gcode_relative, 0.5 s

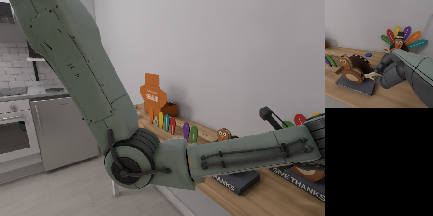R 490 -317 128, 14 59 -80, 97 -24 0, 2, tips 20 45 148, 31 67 150, 8 65 150, -13 51 68. Base. Camera -39 -408 429, 71 64 -28, 67 -74 0

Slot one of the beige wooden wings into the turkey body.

G91 G1 X10.1 Y11.0 Z-12.8 A0.6 B-0.2 C0.0 S0.0
